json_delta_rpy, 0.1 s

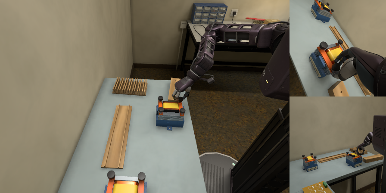R 417 15 115, 0 0 -100, 74 67 0, 25, tips 10 22 104, 20 60 105, 3 59 105, -8 36 47, -18 35 43. Base. Camera 382 652 662, 25 -71 -66, -94 -34 1

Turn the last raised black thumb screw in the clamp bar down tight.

{"arm": {"position": {"x": -0.5, "y": -0.1, "z": -0.2}, "rotation": {"roll": -0.1, "pitch": 0.3, "yaw": 9.9}, "grip": 0.44, "index": {"index_x": -0.1, "index_y": -1.4, "index_z": 0.0}, "ring": {"ring_x": 0.0, "ring_y": -0.5, "ring_z": 1.6}, "little": {"little_x": 0.0, "little_y": 0.0, "little_z": 1.0}}}
